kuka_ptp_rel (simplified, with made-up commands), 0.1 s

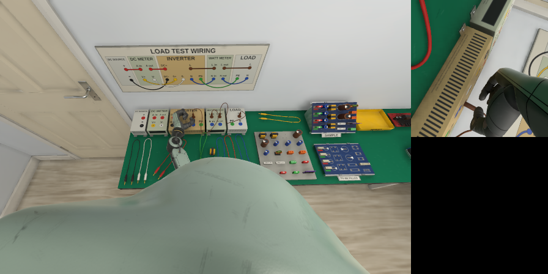R joints -40 3 84 -69 -31 -8, 629 256 91, 84 -46 -28, 47 88 -3, 8, tips 22 37 129, 24 76 131, 8 52 87, -13 49 78. Torso joints 727. Base. Head 15 61. Camera 93 17 888, 46 12 -88, 26 -97 0

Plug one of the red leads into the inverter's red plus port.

PTP_REL {A1 -0.39, A2 -0.26, A3 3.12, A4 6.97, A5 -2.37, A6 -6.48}
GRIP(7.8)
